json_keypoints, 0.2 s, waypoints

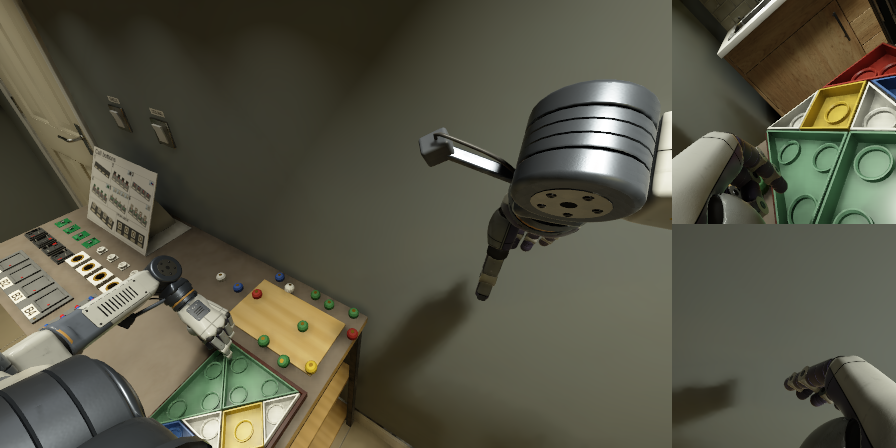R 469 5 467, 0 0 -100, 100 -9 0, 96, tips 15 -12 123, 21 106 124, 4 106 125, -13 107 122, -28 104 102. L 294 471 77, 1 -20 -98, -2 98 -20, 34, tips 15 -12 124, 15 -79 125, 6 -44 74, -10 -40 66, -22 -39 59. Base. Camera 124 44 750, 67 40 -62, 51 -86 0
{"right": {"points": [469.3, 4.8, 587.3, 411.3, 9.8, 467.4, 526.8, -0.3, 467.1], "thumb": [14.9, -12.0, 123.1], "index": [21.1, 105.6, 124.2], "middle": [3.9, 106.3, 125.3], "ring": [-12.5, 106.7, 121.6], "little": [-28.1, 104.4, 102.2]}, "left": {"points": [292.2, 495.1, 195.0, 293.0, 497.3, 72.0, 294.1, 444.6, 82.9], "thumb": [15.1, -12.2, 124.4], "index": [14.8, -78.6, 125.3], "middle": [6.3, -43.5, 74.2], "ring": [-9.7, -39.9, 65.8], "little": [-21.6, -38.8, 59.3]}, "base": [0.0, 0.0, 0.000]}

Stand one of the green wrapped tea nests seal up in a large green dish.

{"right": {"points": [469.1, 4.7, 587.3, 411.1, 9.8, 467.4, 526.6, -0.3, 467.2]}, "left": {"points": [344.7, 457.9, 192.7, 345.2, 467.6, 71.2, 345.3, 425.8, 75.2], "thumb": [16.1, -25.2, 122.4], "index": [16.8, -65.6, 123.3], "middle": [6.3, -43.5, 72.3], "ring": [-9.7, -39.9, 64.8], "little": [-20.6, -38.8, 58.3]}, "base": [-0.1, 0.0, 0.000]}
